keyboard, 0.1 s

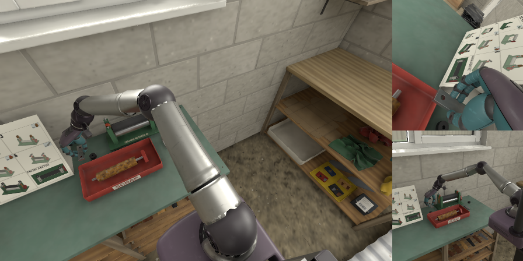R -499 683 436, -2 100 0, -88 -2 -47, 19, tips 15 28 124, 24 62 125, 6 62 125, -10 42 56, -22 42 51. Base. Camera 803, 0 78 63, 100 0 0

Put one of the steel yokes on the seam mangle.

> d11 r9 w20 x15
